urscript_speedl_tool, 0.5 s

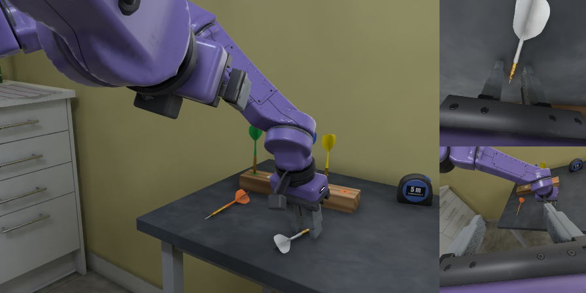R -25 59 469, 19 30 93, 93 24 -27, 94. L 168 368 740, 24 94 25, -73 0 68, 30. Camera 384, 0 27 96, 100 0 0

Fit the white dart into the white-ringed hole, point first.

speedl(in_tool([0.000, 0.000, 0.000, 0.00, 0.00, 0.00]), a=5) # right
rq_move(0) # right
speedl(in_tool([0.000, 0.000, 0.000, 0.00, 0.00, 0.00]), a=5) # left
rq_move(254) # left
